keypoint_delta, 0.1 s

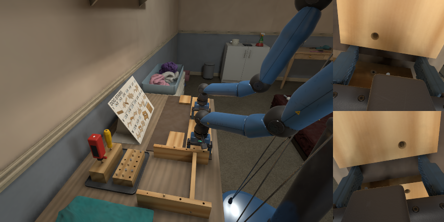R 233 657 974, 0 100 0, -98 0 19, 94. L 168 656 646, 0 100 0, 98 0 -19, 94. Base. Camera 681, 0 52 85, 100 0 0

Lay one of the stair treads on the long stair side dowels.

R499502493499501500499501500 L501504504499501500499500500 B500500500
